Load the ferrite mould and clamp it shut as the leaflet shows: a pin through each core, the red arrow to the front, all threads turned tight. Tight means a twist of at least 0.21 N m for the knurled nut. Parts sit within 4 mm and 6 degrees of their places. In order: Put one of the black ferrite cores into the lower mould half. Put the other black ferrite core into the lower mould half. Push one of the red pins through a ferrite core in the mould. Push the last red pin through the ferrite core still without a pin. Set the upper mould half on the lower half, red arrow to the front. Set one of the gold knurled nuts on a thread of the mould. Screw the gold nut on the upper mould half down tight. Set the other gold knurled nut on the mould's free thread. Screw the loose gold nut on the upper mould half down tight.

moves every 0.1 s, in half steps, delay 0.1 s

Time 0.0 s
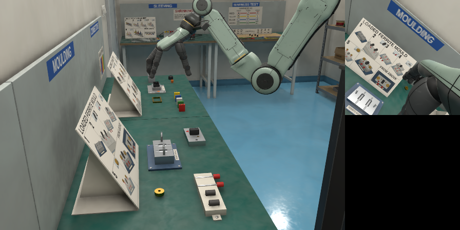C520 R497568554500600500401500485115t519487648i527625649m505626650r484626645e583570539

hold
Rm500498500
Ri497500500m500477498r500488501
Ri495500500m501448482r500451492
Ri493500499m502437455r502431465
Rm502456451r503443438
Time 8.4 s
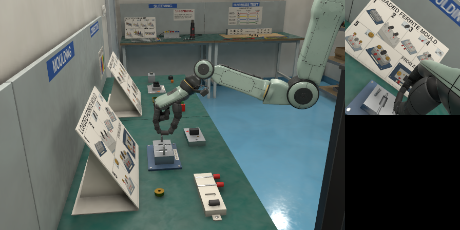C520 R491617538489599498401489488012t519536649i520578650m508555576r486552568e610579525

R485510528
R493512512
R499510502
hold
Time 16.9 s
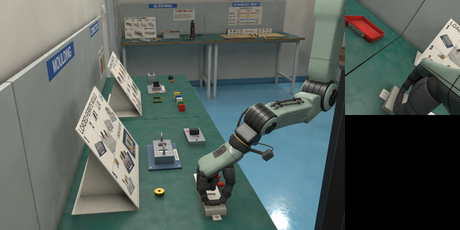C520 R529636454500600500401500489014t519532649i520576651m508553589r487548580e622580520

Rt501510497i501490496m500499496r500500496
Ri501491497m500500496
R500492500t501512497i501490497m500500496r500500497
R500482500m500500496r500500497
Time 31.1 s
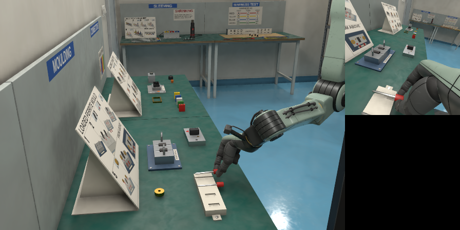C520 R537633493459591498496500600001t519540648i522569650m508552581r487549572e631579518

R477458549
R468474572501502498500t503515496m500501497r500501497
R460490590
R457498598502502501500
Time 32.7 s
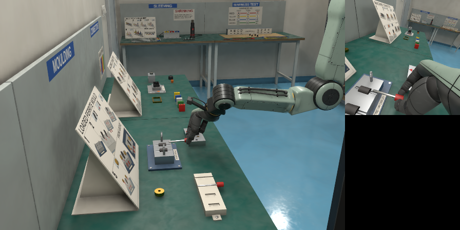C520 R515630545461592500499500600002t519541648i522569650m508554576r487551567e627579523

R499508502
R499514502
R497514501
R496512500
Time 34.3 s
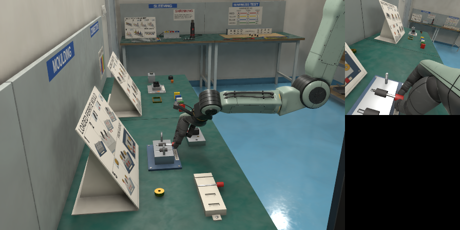C520 R502634544459591499499500600002t519540648i522569650m508554576r487551567e615577522

hold
Rt502507498i501492498
Rt501500500i500499500
Rt500499500i500501500
hold
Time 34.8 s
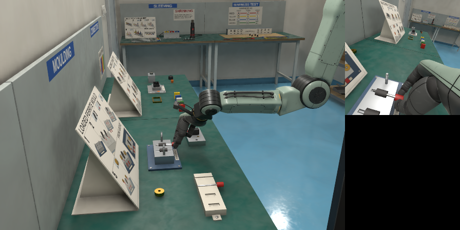C520 R502634544459591499499500600004t519540648i521570651m508554576r487551567e615577522

Rt500499500
Ri500501500
Rt500495500i499505500m500500501r500500501
Rt500492500i498510499m500500502r500498506
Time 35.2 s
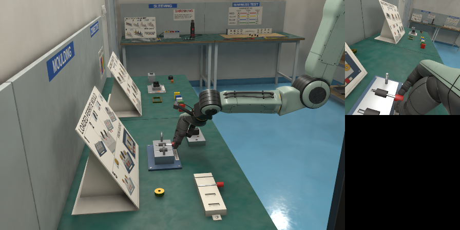C520 R502634544459591499499500600006t519538649i522571651m508554576r487551567e615577522

Rm500498508r500497508
Rt500497500m500498510r500497508
Rt500501500i500501500m500500506r500499506
Rm500501504r500500504
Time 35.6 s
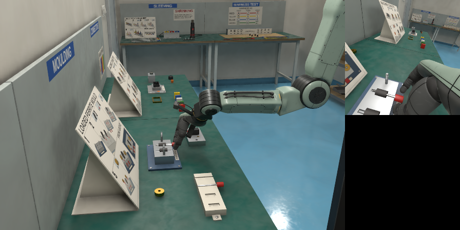C520 R502634544459591499499500600017t519531649i520581650m508552583r487548575e615577522

Rm500500503
Rm500499504
Rm499500502r500500501
hold
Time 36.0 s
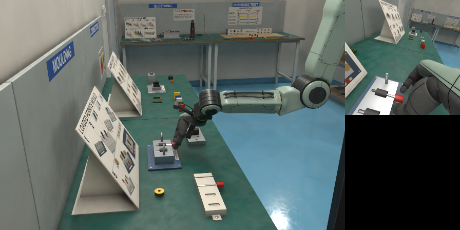C520 R502634544459591499499500600016t519532649i520581650m508552589r487548579e615577522

Rm500500501
R500494500
R500484500
R501472498
R503462495
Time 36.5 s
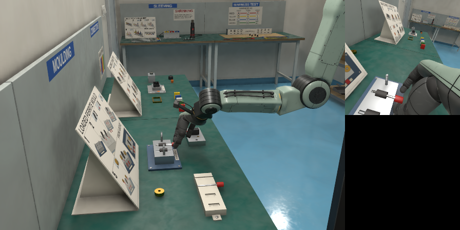C520 R502632544459591499499500600016t519532649i520581650m508552590r487548580e616577522

R511458481
R524466461
R536478437
R543490421500498500500
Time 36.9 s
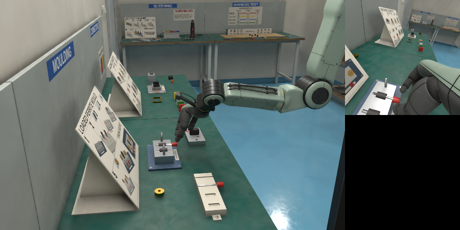C520 R505624539459591499499500600015t519532649i520581650m508552590r487548580e618578521

R547498414
R551502412
R551502412
R549502411499498497500
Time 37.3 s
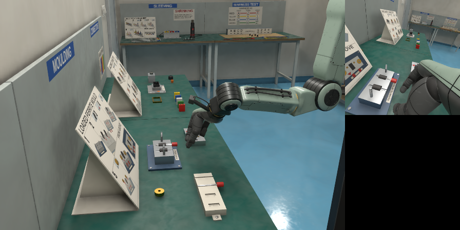C520 R515622521459591499498500600015t519532649i520581650m508552590r487548580e624579519

R549502411
R551502412498498499500
R551502412
R550504413498498499500
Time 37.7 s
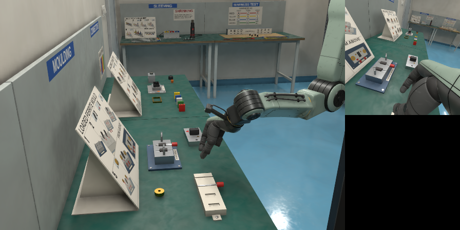C520 R526622501459591499497500600015t519532649i520581650m508552590r487548580e627579517

R544508424
R533518441499498497500
R521526457
R515530472
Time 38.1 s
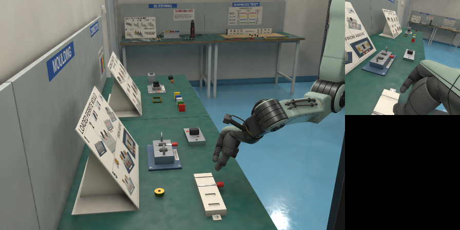C520 R536624485459591499497499600015t519532649i520581650m508552590r487548580e627579513

R510532483
R506536490
R503538495
R502536497
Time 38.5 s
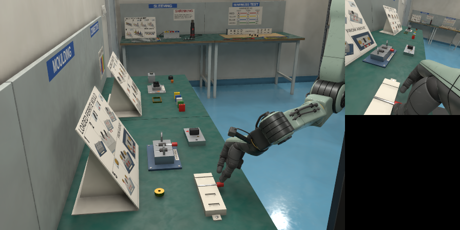C520 R538632480459591499496500600015t519532649i520581650m508552590r487548580e627578512

R501530498
R500522500
R500514500
hold
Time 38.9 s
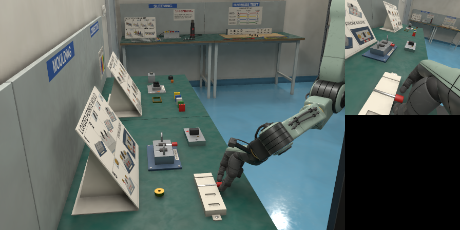C520 R538639480459591499496500600015t519532649i520581650m508552590r487548580e626578511

hold
hold
Rt500503500i500497500
Rt500505500i500495500
hold
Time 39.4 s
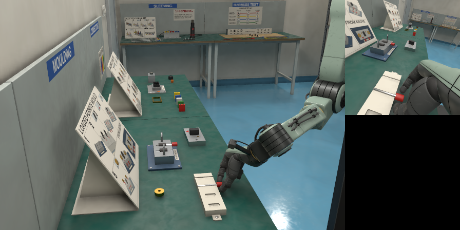C520 R538639480460591499496500600014t519533649i520580650m508552590r487548580e626578511

Rt500504500i500495500
Rt500504500i500495500
Rt500504500i501495500
Rt500504500i501495500
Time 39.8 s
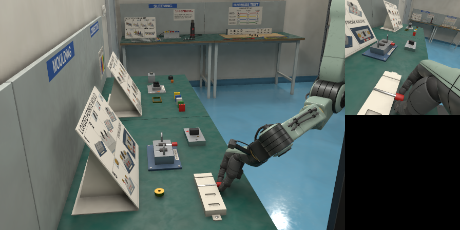C520 R538639480460591499496500600006t519538649i521574650m508552590r487548580e626578511

Rt500499500i500499500
Rt501505498i501494498m500500499r500500499
Rt501511496i502489496m500500496r500500496
Rt501516495i502486495
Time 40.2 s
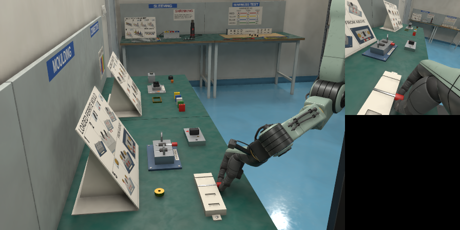C520 R538639480460591499496500600003t520540649i521571650m508552590r487548580e626578511

Rm500500496r500500496
R500494500t501514496m500500496r500500497
R500486500m500500496r500500497
R499472502m500500496r500501497
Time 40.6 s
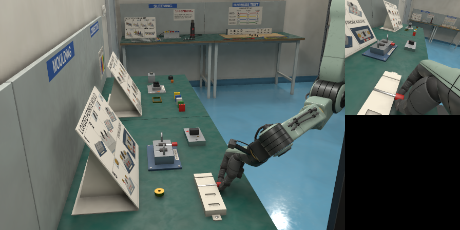C520 R538639480460591499496500600001t519541648i521570650m508552584r487548574e626578511

R498458503m500500496r500501497
R494452513
R489452526m500500497r500501497
R479462546
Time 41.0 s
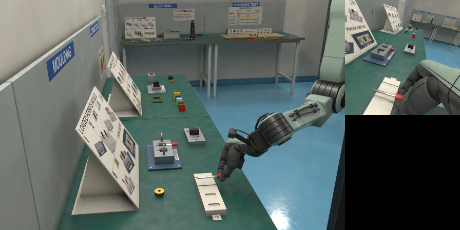C520 R538630481459591498496500600001t519541648i521570650m508553579r487549571e627578512

R469480570t502514496m500501497r500501498
R463492585500502500500
R461498588r500502499
R462500589
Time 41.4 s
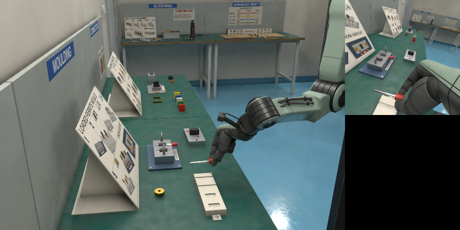C520 R532625495460592498497501600001t519541648i521570650m508553576r487550568e629579517

R462500589502502501500
R461500588
R460500590503502499500
R463502585
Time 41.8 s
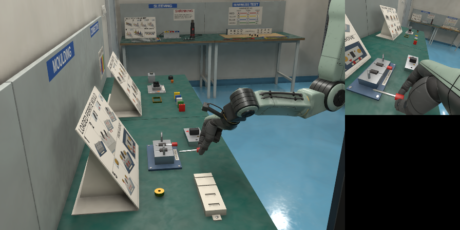C520 R523625515461592498497501600001t519541648i521570650m508554576r487552568e629579520

R467504574502502501500
R476510555
R486520531
R494524513
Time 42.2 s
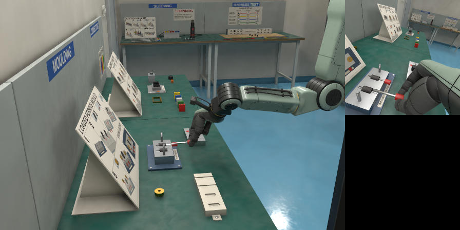C520 R516626532462592499498501600001t519541648i521570650m508554576r487552568e627579521

R498520503
R500512500
R500504500
hold
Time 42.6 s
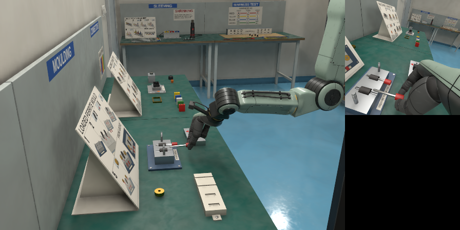C520 R515630533461592499498500600001t519541648i521570650m508554576r487552568e626579521

hold
R501508498
R501516498500502500500
R501516498
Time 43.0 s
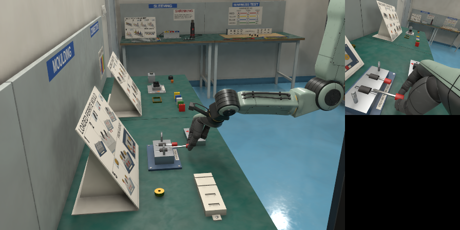C520 R516632533461592500499500600001t519541648i521570650m508554576r487552568e626579521

R498512499
R494508499
R487504499
R485500498
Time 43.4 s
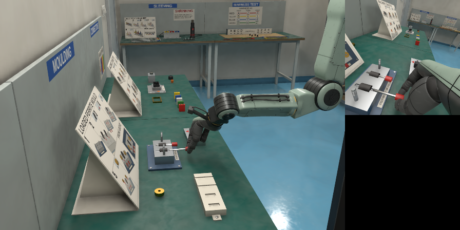C520 R515634533461592500499500600001t519541648i521570650m508554576r487552568e625579521

R483500497
R478500498
R473500498499500502500
R472500497
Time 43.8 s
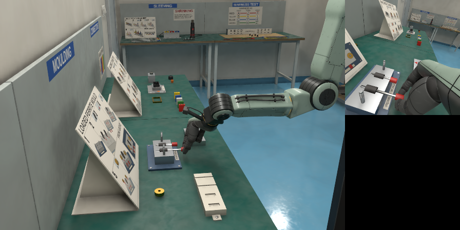C520 R510634533461592500499500600001t519541648i521570650m508554576r487552568e621578520

R472500497501500503500
R476502497
R483500497
R491500499499500502500
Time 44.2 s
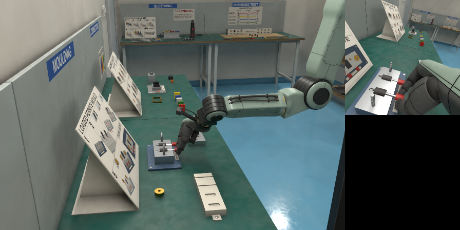C520 R504634532460591500499500600001t519541648i521570650m508554576r487552568e616577519

hold
hold
Rt502510497i501490497
Rt501503499i501497499
